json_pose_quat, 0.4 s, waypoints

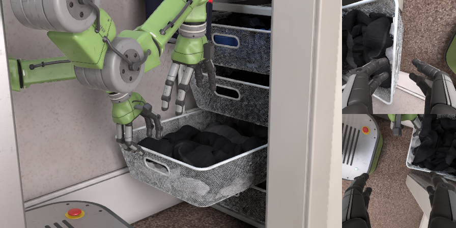R 378 -38 549, 7 18 -98, 92 36 13, 126, tips 18 -74 147, 18 74 147, -18 74 147, -18 -74 147. L 376 163 380, 43 2 -90, -89 -17 -43, 52, tips 18 36 147, 18 -32 147, -18 -32 147, -18 32 147. Camera -368 -1058 897, 54 79 -30, 82 -57 -2
{"right": {"position": [0.378, -0.038, 0.549], "rotation": [0.020, -0.560, -0.823, -0.095], "gripper": 0.126, "thumb": [0.018, -0.074, 0.147], "index": [0.018, 0.074, 0.147], "middle": [-0.018, 0.074, 0.147], "ring": [-0.018, -0.074, 0.147]}, "left": {"position": [0.376, 0.163, 0.380], "rotation": [0.149, -0.748, 0.625, -0.164], "gripper": 0.052, "thumb": [0.018, 0.036, 0.147], "index": [0.018, -0.032, 0.147], "middle": [-0.018, -0.032, 0.147], "ring": [-0.018, 0.032, 0.147]}}

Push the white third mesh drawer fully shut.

{"left": {"position": [0.341, 0.138, 0.332], "rotation": [0.192, -0.697, 0.664, -0.189], "gripper": 0.031, "thumb": [0.018, 0.028, 0.145], "index": [0.018, -0.024, 0.145], "middle": [-0.018, -0.024, 0.145], "ring": [-0.018, 0.024, 0.145]}}
